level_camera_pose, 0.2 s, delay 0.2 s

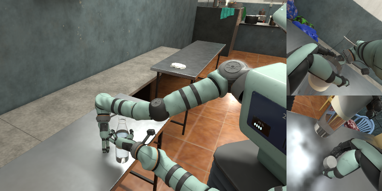R -142 625 688, 0 100 1, 10 1 -100, 41, tips 13 13 105, 20 66 106, 5 66 105. L -67 505 644, -16 14 98, 99 0 16, 66, tips 13 -1 105, 18 -78 107, 3 -80 105. Camera 1390, 2 46 89, 100 -4 0
R464656422500600501510501400041t500500500i500500500m500500500 L483626411484514598599500516066t500500500i500500500m500500500

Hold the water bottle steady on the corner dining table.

R465657422500600501510501400042t500499500 L483626412484514598599500516063t500497500i500492498m500508500
